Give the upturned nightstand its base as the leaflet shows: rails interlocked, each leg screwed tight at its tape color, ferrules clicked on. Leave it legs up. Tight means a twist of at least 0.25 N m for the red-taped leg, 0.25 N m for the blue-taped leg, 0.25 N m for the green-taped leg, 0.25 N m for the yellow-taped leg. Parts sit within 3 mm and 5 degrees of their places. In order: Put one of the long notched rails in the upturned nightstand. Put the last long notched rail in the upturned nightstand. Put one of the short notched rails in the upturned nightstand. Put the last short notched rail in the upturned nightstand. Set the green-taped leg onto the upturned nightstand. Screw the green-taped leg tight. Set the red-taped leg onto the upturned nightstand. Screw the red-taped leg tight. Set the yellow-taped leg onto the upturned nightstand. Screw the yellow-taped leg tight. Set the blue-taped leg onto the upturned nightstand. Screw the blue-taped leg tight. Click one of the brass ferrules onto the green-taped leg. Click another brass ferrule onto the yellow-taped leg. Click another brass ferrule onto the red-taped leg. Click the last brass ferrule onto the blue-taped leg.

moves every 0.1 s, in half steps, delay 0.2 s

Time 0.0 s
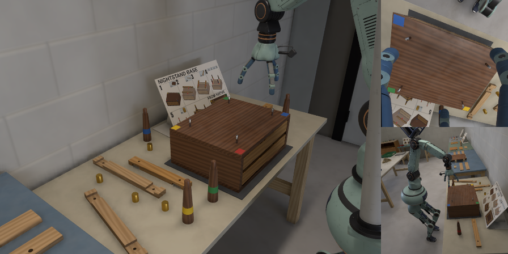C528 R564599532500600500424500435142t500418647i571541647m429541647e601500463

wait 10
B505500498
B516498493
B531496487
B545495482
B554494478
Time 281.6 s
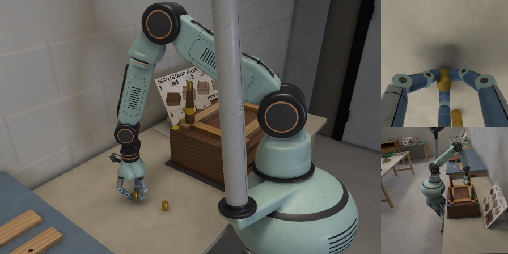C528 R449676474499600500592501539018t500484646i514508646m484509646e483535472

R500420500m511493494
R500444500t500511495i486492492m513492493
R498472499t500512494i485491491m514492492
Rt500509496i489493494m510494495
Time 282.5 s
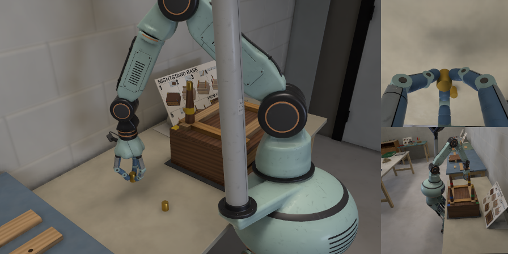C528 R449657474499600500592501539018t500484646i514508646m484509646e494521469

R537438510
R563430518
R581428523i488493494m511493495
R587434525t500511495i486492493m512492494
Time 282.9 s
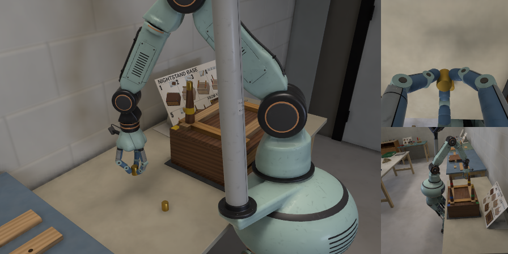C528 R452649475499600500592501539018t500484646i514508646m484509646e501514468

R590436527t500512494i485491492m514491492
R590438527t500513494i484491491m515491492
R590438527
R591438525
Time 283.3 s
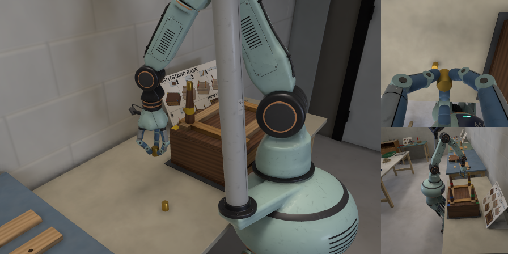C528 R471634480498600500592501539018t500484646i514508646m484509646e521502466

R591436525
R590436527
R589438526
R589438526
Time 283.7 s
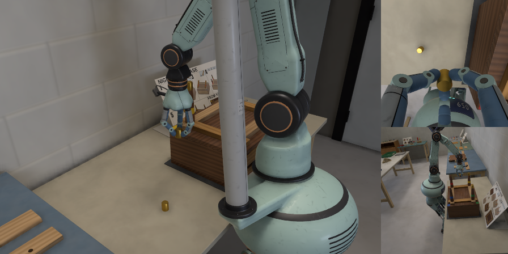C528 R490621486498600500592502539018t500484646i514508646m484509646e543494459

R589438526
R590436527
R590436527
R590436527
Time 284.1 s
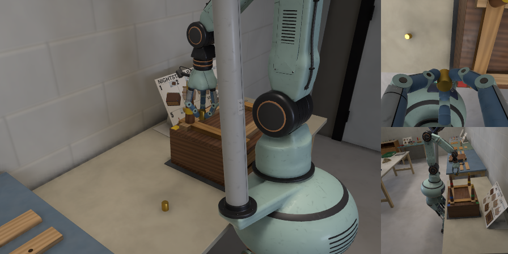C528 R509607492498600500592502539018t500484646i514508646m484509646e560491444

R590438527
R586444526
R562472519
R537498513
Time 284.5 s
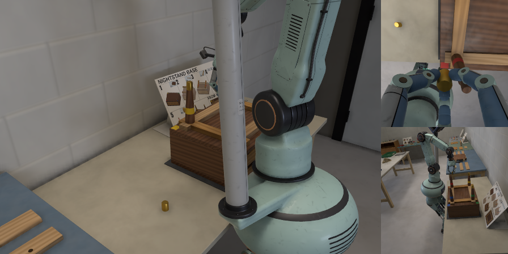C528 R529594497498600500592502539018t500484646i514508646m484509646e563493427

R517508507
Rt500509496i490493494m510493495
hold
hold
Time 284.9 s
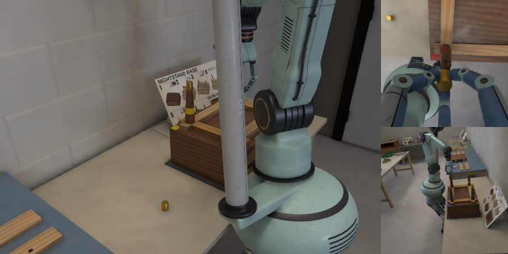C528 R538591500499600500592501539018t500484646i514508646m484509646e558493423

R501506503501502498500i489493494
R501514503
R499516502501500498500
R500514500
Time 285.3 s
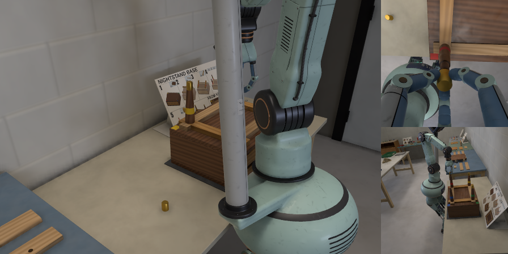C528 R538592501500600500592500539018t500484646i514508646m484509646e558493424

R500512500
R500510500
R500506500
hold
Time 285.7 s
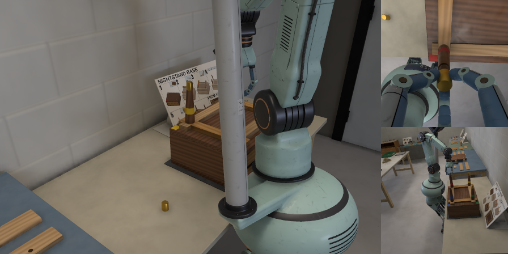C528 R538595501501600501592499539018t500484646i514508646m484509646e558493426

hold
hold
R500512500t500512495i486491493m513491493
R500522500499500502500t500520489i476486484m522485485
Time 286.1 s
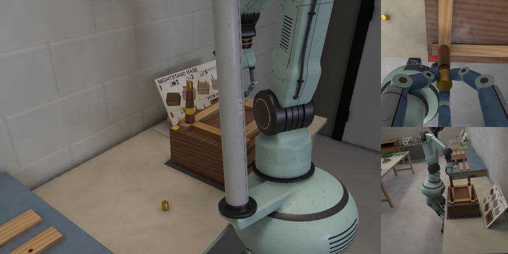C528 R538596501501600501592499539018t500484646i514508646m484509646e558493426

R500524500t500525484i469482477m529482478
R500522500t500525484
R500518500m529482478
R500518500t500526484i469481475m531481476
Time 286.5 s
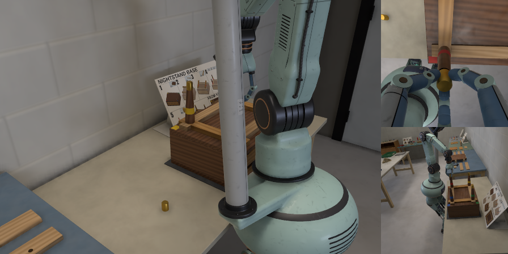C528 R538600501500600500592500539017t500485646i513508646m484509646e557492428

R500524500t500529481i465479470m534479472
R500528500t500531478i462478464m538479467
Rt500533477i461477462m539478465
hold
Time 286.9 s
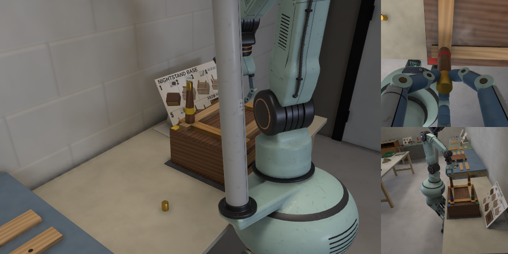C528 R538602501500600501592500539016t500485645i513508645m484508645e557492430

R501508498i462477463
R501500498
R501492498
R501486498
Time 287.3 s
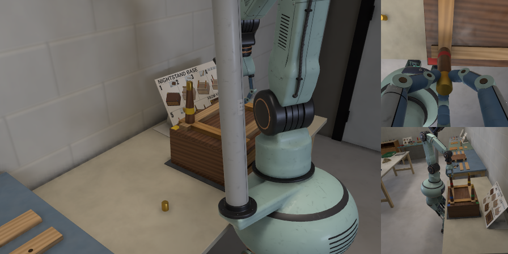C528 R538602501500600501592500539016t500485645i512508645m483508645e557492430

R501486498t500530479i464478467m537481469
Rt500533476i462477462m540479464
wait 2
R500494500t500518490i477486484m523488485
R500498500t500499500i499500500m501500500
R501498498t500498500i502501500m498501500
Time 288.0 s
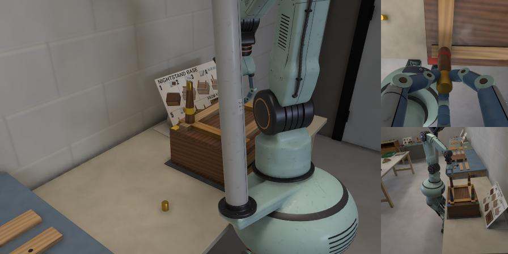C528 R538601501500600500592500539016t500485645i512508645m484508645e557492429

Rt500498500i502501500
hold
hold
hold
R498478499500498500500t500490500i509505500m492505501
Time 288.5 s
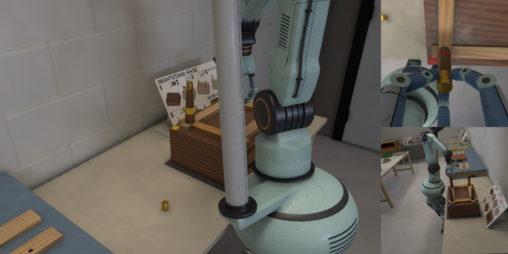C528 R538601501500600501592500539022t500482646i516510646m481509646e557492429

R492462494500494500500t500487500i512506500m492506501
R462484477500472500500t500489501i510505500m494505501
R432520462500448500500t500496500i505502500
R419540453500436500500i501500500
